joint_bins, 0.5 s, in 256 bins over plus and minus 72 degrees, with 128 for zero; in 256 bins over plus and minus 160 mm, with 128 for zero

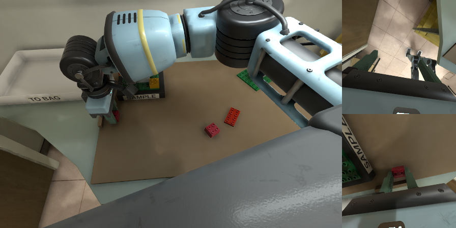R joints 120 2 -100 80 -88 79 5, 501 55 28, 0 1 -100, -95 30 0, 30. L joints 28 99 8 137 101 -88 47, 332 374 137, 0 0 -100, 0 -100 0, 110. Torso joints 367. Base. Head -20 58. Camera 193 -24 453, 50 -18 -85, -34 -94 0

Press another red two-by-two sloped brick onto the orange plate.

136 143 133 144 133 135 120 1 128 128 128 128 128 128 128 255 128 128 128 128 128 128
